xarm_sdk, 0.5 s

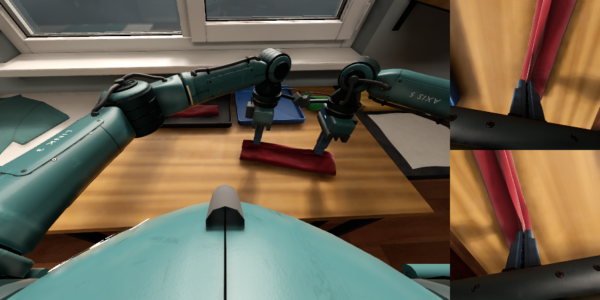R 412 -275 51, -17 3 -99, 96 -20 -17, 2. L 449 -98 53, -17 4 -99, -96 20 17, 2. Base. Head 0 52. Camera 105 0 435, 62 0 -78, 0 -100 0
right.set_servo_cartesian([412.4, -275.3, 50.9, -170.3, 0.5, 78.2])
right.set_gripper_position(13)
left.set_servo_cartesian([449.2, -98.3, 53.0, 170.1, 0.1, -101.8])
left.set_gripper_position(13)
base.move(0.0, 0.0, 0.0)
head.move(0.0, 51.5)

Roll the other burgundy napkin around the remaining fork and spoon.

right.set_servo_cartesian([433.6, -279.7, 37.2, -170.0, 0.6, 78.2])
right.set_gripper_position(0)
left.set_servo_cartesian([471.4, -103.6, 39.7, 169.8, 0.0, -101.8])
left.set_gripper_position(0)
base.move(-0.1, 0.0, 0.0)
